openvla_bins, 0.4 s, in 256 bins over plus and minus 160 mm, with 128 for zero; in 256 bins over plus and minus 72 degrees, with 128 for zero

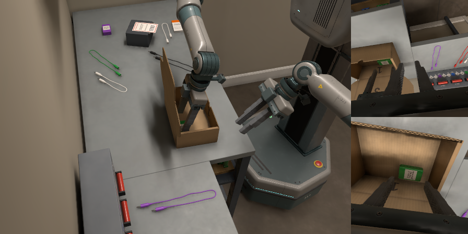R 28 8 1217, -27 68 68, 20 73 -65, 80. L 219 28 1086, -63 60 48, 20 73 -65, 29. Base. Camera 983, 1 -67 -74

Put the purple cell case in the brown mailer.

130 59 151 128 126 129 159 128 128 128 128 128 128 59 128 128 128
